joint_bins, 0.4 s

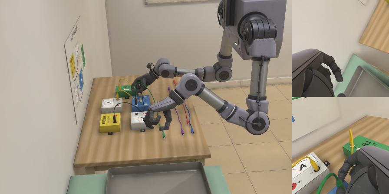R joints -1 6 102 0 -53 76, 539 -301 68, 50 50 -71, 57 -80 -17, 0, tips 15 35 108, 22 55 110, 5 45 63, -12 43 56, -28 41 51. L joints -1 16 131 1 -82 -13, 461 362 205, 21 38 -90, -96 24 -12, 10, tips 15 -29 108, 22 -64 109, 5 -44 74, -11 -40 66, -27 -38 59. Torso joints 599. Base. Camera 505 1578 918, -1 -91 -42, -100 4 -6

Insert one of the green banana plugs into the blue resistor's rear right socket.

124 126 129 123 142 134 0 127 125 130 128 130 131 128 128 128 128 128 128 128 128 128 128 128 128 128 128 128 28 128 128 128 128 128 128 128 128 128 128 128 128 128 128 128 128 128 128 128
